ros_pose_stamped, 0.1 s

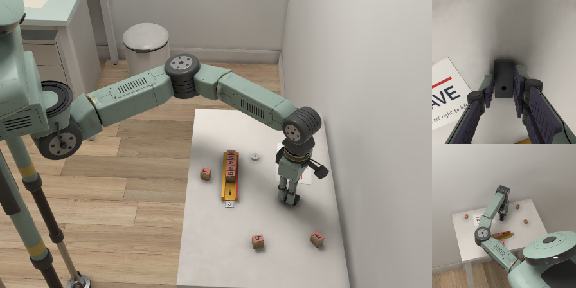R 773 -249 30, 0 0 -100, -81 -59 0, 25. Base. Camera 313 -937 1052, 24 65 -72, 94 -34 0
pose: {position: {x: 0.7733, y: -0.2488, z: 0.0305}, orientation: {x: 0.892, y: -0.451, z: 0.000, w: 0.001}}
gripper: {position: 0.0255}
base: {forward: 0.0000, left: 0.0000, turn_left: 0.000}

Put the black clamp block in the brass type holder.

pose: {position: {x: 0.7733, y: -0.2488, z: 0.0365}, orientation: {x: 0.892, y: -0.451, z: 0.000, w: 0.001}}
gripper: {position: 0.0198}
base: {forward: -0.0001, left: -0.0001, turn_left: 0.000}
